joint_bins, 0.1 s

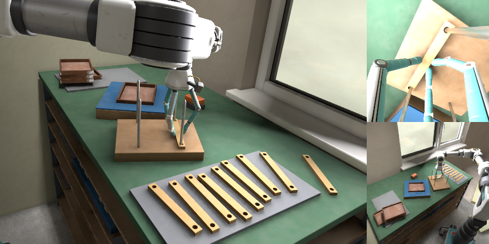R joints 89 76 -96 93 -92 80 69, 487 -434 841, 0 0 -100, -62 78 0, 19, tips 0 -20 199, 10 9 198, -10 9 198. Torso joints 326. Base. Camera -258 -841 1290, 80 41 -44, 49 -87 8

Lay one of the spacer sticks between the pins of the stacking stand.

128 128 128 128 128 128 128 35 128 127 128 129 129 128 128 128 128 128 128 128 128
